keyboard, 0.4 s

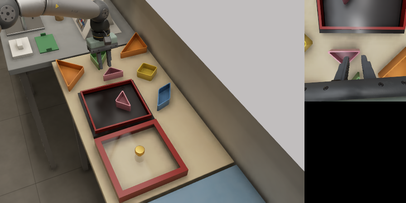R -154 777 968, 6 99 -13, -88 -1 -48, 26. Camera 853, 4 71 70, 100 -5 0

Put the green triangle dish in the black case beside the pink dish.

> a54 f12 w84 i6 q3 j3
